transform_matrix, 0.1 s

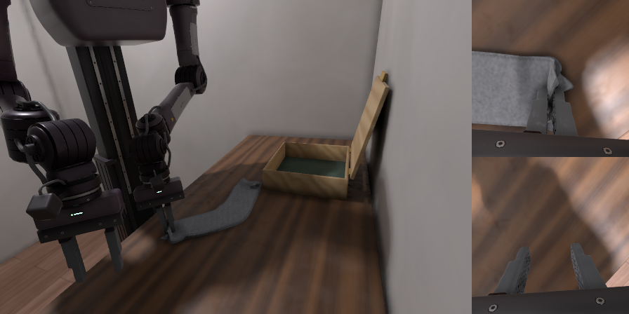R 386 -272 102, 15 -8 -99, -51 -86 0, 46. L 285 -86 16, 17 -5 -98, -51 -86 -5, 5. Base. Camera 773 -336 403, -64 68 -37, 75 66 -8
right matrix: 0.848 -0.508 0.148 0.386 -0.501 -0.861 -0.085 -0.272 0.171 -0.002 -0.985 0.102; gripper: 0.046
left matrix: 0.843 -0.509 0.174 0.285 -0.510 -0.859 -0.046 -0.086 0.173 -0.050 -0.984 0.016; gripper: 0.005
base: 0.000 0.000 0.000

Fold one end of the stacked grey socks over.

right matrix: 0.848 -0.508 0.148 0.386 -0.501 -0.861 -0.084 -0.272 0.170 -0.002 -0.985 0.102
left matrix: 0.843 -0.509 0.173 0.286 -0.509 -0.859 -0.044 -0.082 0.171 -0.052 -0.984 0.013
